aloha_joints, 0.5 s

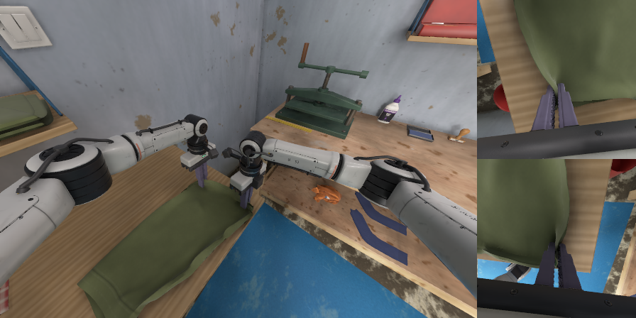R joints 68 21 -79 84 -105 89 -163, 467 -64 856, -8 7 -99, 69 -72 -10, 7. L joints 81 5 -98 42 91 -83 -93, 580 97 856, -8 6 -100, -75 65 9, 7. Torso joints 402. Base. Head -6 43. Camera 151 -9 1376, 73 -7 -68, -10 -100 0
[1.420, 0.082, -1.714, 0.732, 1.587, -1.451, -1.630, 0.05, 1.180, 0.369, -1.375, 1.472, -1.836, 1.558, -2.843, 0.06, 0.402, 0.000, 0.000, 0.000, -0.099, 0.750]

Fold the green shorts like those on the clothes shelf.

[1.420, 0.112, -1.715, 0.782, 1.585, -1.453, -1.607, 0.04, 1.180, 0.367, -1.379, 1.482, -1.834, 1.564, -2.831, 0.05, 0.401, 0.000, 0.000, 0.000, -0.098, 0.750]
